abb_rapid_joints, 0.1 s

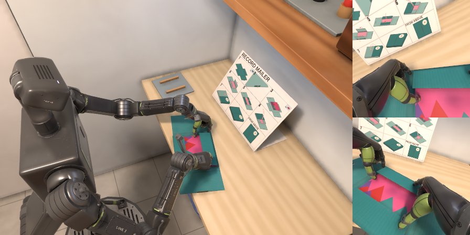R joints 33 20 -38 103 21 -75 56, 536 -52 23, 5 37 -93, 100 -9 2, 77, tips 15 -16 121, 16 107 123, 6 43 74, -10 40 66, -22 39 60. L joints 46 12 -34 78 21 -79 44, 619 96 19, -4 -23 -97, -98 -16 8, 43, tips 13 -4 124, 15 -81 125, 6 -44 74, -10 -40 66, -21 -39 60. Torso joints 423. Base. Camera 226 -638 1062, 22 63 -75, 94 -34 -1
T_ROB_R: MoveAbsJ [33.3,19.6,-38.2,102.9,21.0,-75.3,56.2], vmax, fine, tool0;
T_ROB_R: g_MoveTo 76.6;
T_ROB_R: Set_thumb [15.3,-16.5,121.3];
T_ROB_R: Set_index [16.3,106.9,123.1];
T_ROB_R: Set_middle [6.3,43.3,74.3];
T_ROB_R: Set_ring [-9.7,40.1,66.2];
T_ROB_R: Set_little [-21.6,39.1,59.6];
T_ROB_L: MoveAbsJ [45.8,12.2,-33.8,77.8,21.4,-78.7,44.1], vmax, fine, tool0;
T_ROB_L: g_MoveTo 43.0;
T_ROB_L: Set_thumb [13.4,-4.4,124.3];
T_ROB_L: Set_index [14.7,-81.2,124.9];
T_ROB_L: Set_middle [6.1,-43.5,74.3];
T_ROB_L: Set_ring [-10.2,-40.4,65.9];
T_ROB_L: Set_little [-21.5,-39.1,59.7];
Set_torso [422.5];
Set_base [0.0,0.0,0.0];

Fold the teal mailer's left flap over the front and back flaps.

T_ROB_R: MoveAbsJ [33.3,19.5,-38.3,102.8,21.2,-75.2,56.1], vmax, fine, tool0;
T_ROB_R: g_MoveTo 75.7;
T_ROB_R: Set_thumb [15.5,-16.3,121.2];
T_ROB_R: Set_index [15.6,105.5,123.9];
T_ROB_R: Set_middle [6.3,43.3,74.4];
T_ROB_R: Set_ring [-9.8,40.1,66.3];
T_ROB_R: Set_little [-21.4,39.2,59.6];
T_ROB_L: MoveAbsJ [45.7,12.1,-33.8,77.2,21.7,-78.7,43.9], vmax, fine, tool0;
T_ROB_L: g_MoveTo 43.3;
T_ROB_L: Set_thumb [13.5,-5.0,124.9];
T_ROB_L: Set_index [14.7,-82.9,125.1];
T_ROB_L: Set_middle [6.1,-43.5,73.8];
T_ROB_L: Set_ring [-10.3,-40.4,65.9];
T_ROB_L: Set_little [-21.2,-39.0,58.9];
